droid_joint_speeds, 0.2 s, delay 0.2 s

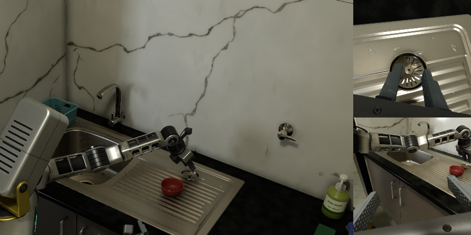R joints 42 29 -8 121 -68 83 -40, 348 -67 1080, -8 97 -22, 96 14 26, 110. L joints 76 33 -36 38 -144 74 21, 684 470 919, 51 21 -83, 46 -89 5, 32. Torso joints 315. Camera 223 -1062 2021, 21 85 -48, 98 -19 10

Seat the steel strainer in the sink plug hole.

[0.00, 0.00, 0.00, 0.00, 0.00, 0.00, 0.00, 0.00, -0.03, -0.06, 0.04, -0.31, 0.14, -0.26, -0.30, 0.71, 0.000]
